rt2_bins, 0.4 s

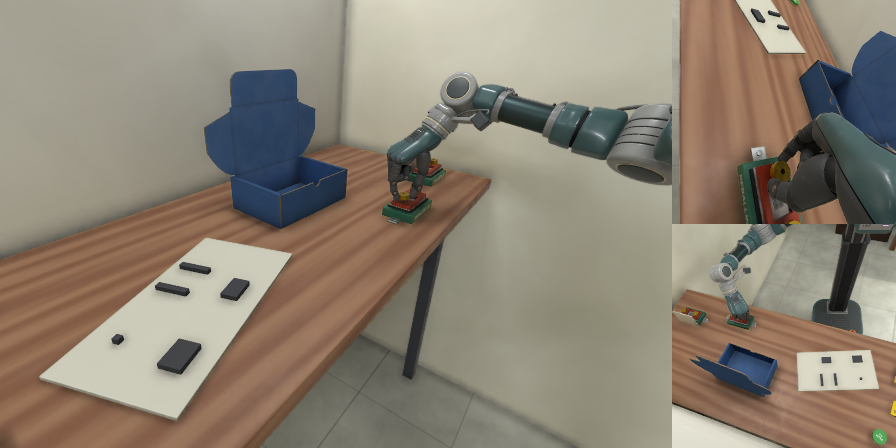R 440 -536 55, -1 -2 -100, 81 58 -2, 10, tips 15 29 125, 15 64 126, 7 45 66, -10 42 59, -21 40 53. Base. Camera 346 188 345, 28 -84 -46, -94 -34 5

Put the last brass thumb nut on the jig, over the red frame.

0 128 128 125 131 131 113 255 128 128 128 128 128 128 128 128 128 128 128 128 128 128 128 128 128 128
